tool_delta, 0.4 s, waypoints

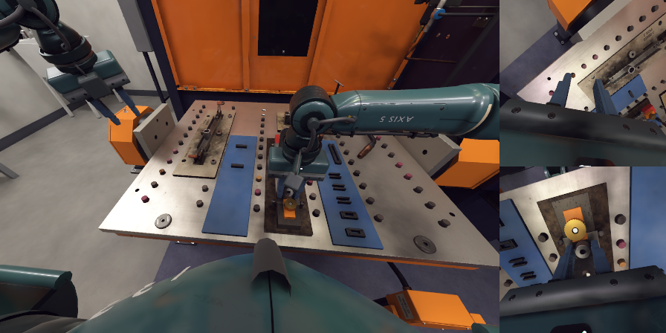R 94 331 242, 0 100 -1, -100 0 10, 29. L -303 197 375, 3 96 27, 81 -18 56, 38. Base. Head 5 45. Camera 383, 0 71 71, 100 0 0

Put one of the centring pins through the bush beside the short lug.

R500500497500500500509 L500500500500500500500 B500500500 E499500
